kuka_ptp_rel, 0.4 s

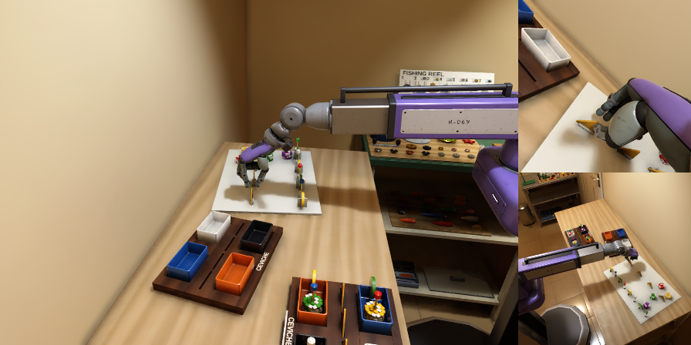R joints 0 85 120 9 -49 -14, 756 32 73, 0 0 -100, 98 18 0, 12, tips 15 34 122, 23 61 122, 6 61 123, -8 31 78, -18 32 70. Torso joints 687. Base. Camera 522 957 599, 20 -87 -46, -97 -23 1

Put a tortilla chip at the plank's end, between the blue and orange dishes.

PTP_REL {A1 -0.06, A2 -2.43, A3 3.0, A4 -0.12, A5 2.49, A6 0.27}
GRIP(12.5)
